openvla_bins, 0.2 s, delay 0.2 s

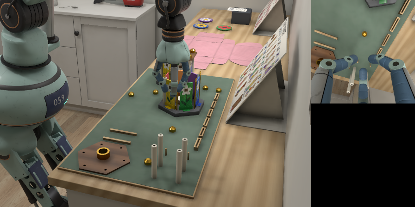R 48 -41 1069, 1 89 46, 89 20 -40, 26, tips 0 -21 147, 18 10 146, -18 11 146. Base. Camera 634, 0 -89 -46

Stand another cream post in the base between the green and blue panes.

120 148 99 127 119 125 47 128 128 128 128 128 128 128 128 128 128 128 128
